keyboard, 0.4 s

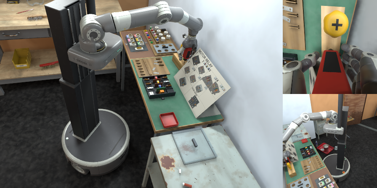R 435 956 1354, 0 100 0, 95 0 32, 68, tips 0 -43 176, 30 41 178, 0 48 178, -30 41 179. Base. Camera 1081, 6 72 69, 100 -9 0

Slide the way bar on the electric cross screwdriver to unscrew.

> x16 middle 0 -16 0
